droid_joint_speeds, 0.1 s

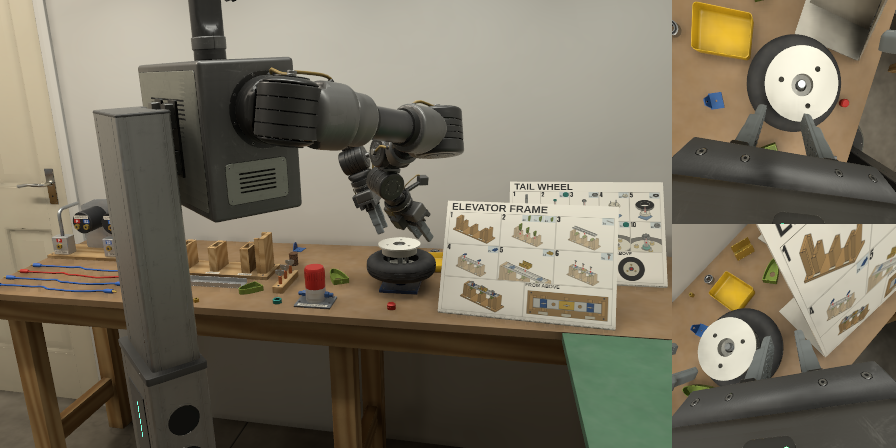R joints 80 -3 -105 79 -64 -45 -16, 609 36 988, 62 5 -78, 8 -100 0, 30. L joints 77 36 -94 88 -57 -11 -89, 602 210 975, 24 -26 -94, -73 -69 0, 49. Torso joints 885. Base. Camera -381 -1099 1444, 51 81 -27, 84 -54 -5

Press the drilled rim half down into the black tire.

[-0.09, -0.15, -0.03, -0.27, 0.08, -0.03, -0.04, 0.72, -0.28, 0.27, 0.16, 0.46, 0.34, -0.86, 0.91, 0.70, 0.000, 0.000, 0.000, 0.00]
